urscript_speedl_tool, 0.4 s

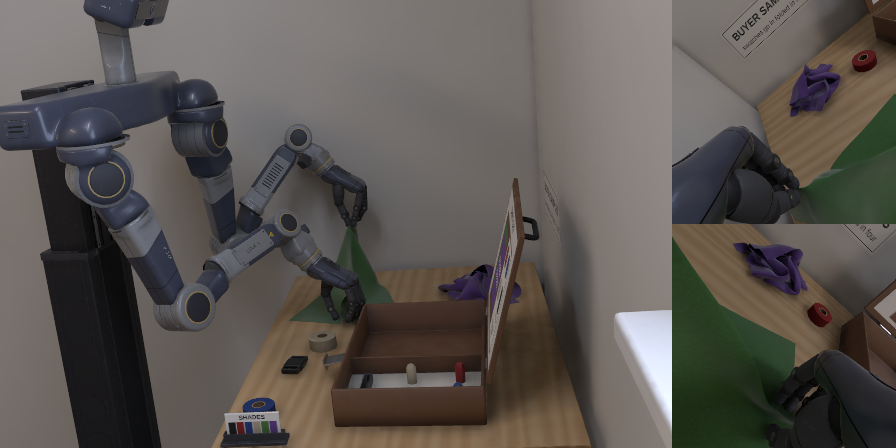R -52 681 1822, 0 100 1, 99 0 -12, 20, tips 14 27 124, 21 62 126, 4 62 125, -13 58 122, -28 64 109. L -15 534 2056, 0 100 0, -99 0 13, 0, tips 17 -38 125, 22 -50 126, 4 -47 125, -12 -47 122, -27 -49 110. Base. Camera 696, -3 25 97, 99 10 0

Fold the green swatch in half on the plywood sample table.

speedl(in_tool([0.000, 0.000, 0.000, 0.00, 0.00, 0.00]), a=5) # right
rq_move(241) # right
set_thumb([0.000, 0.013, 0.001]) # right
set_index([0.000, -0.017, 0.000]) # right
set_middle([0.000, -0.012, 0.001]) # right
set_ring([0.000, -0.018, -0.002]) # right
set_little([-0.001, -0.019, 0.000]) # right
speedl(in_tool([0.000, 0.000, 0.000, 0.00, 0.00, 0.00]), a=5) # left
rq_move(255) # left
set_thumb([0.000, 0.000, 0.000]) # left
set_index([0.000, 0.000, 0.000]) # left
set_middle([0.000, 0.000, 0.000]) # left
set_ring([0.000, 0.000, 0.000]) # left
set_little([0.000, 0.000, 0.000]) # left
set_base([0.000, 0.000, 0.000])
